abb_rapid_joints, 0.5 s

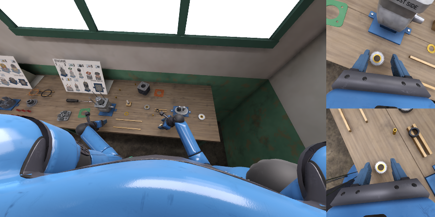R joints -26 -3 96 24 -72 131, 420 46 43, 16 50 -85, 95 -30 0, 56. L joints 56 0 92 25 -67 131, 400 538 40, 56 13 -82, 22 -98 0, 62. Torso joints 801. Base. Head 5 60. Camera 96 6 860, 50 4 -87, 9 -100 0
T_ROB_R: MoveAbsJ [-26.2,-2.7,96.1,23.5,-71.7,130.6], vmax, fine, tool0;
T_ROB_R: g_MoveTo 56.0;
T_ROB_L: MoveAbsJ [56.4,-0.5,91.9,25.5,-66.7,131.3], vmax, fine, tool0;
T_ROB_L: g_MoveTo 62.0;
Set_torso [801.3];
Set_base [0.0,0.0,0.0];
Set_head [4.9,60.0];

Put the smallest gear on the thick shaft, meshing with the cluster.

T_ROB_R: MoveAbsJ [-26.5,-2.8,94.5,24.0,-70.0,129.9], vmax, fine, tool0;
Set_base [0.2,0.0,0.0];
Set_head [4.9,59.9];
